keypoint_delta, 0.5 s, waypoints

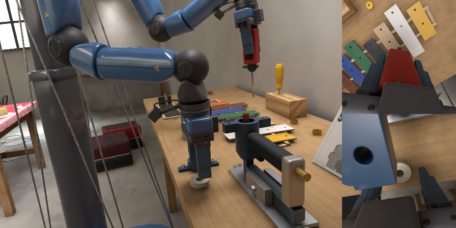R 36 278 575, 0 100 0, 17 0 -99, 64. L 255 50 897, 10 99 -7, -59 0 -80, 46. Base. Camera 328, -3 25 97, 99 11 0

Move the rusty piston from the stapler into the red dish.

R543397507519500478511500526 L500499500505500508493500492 B500500500
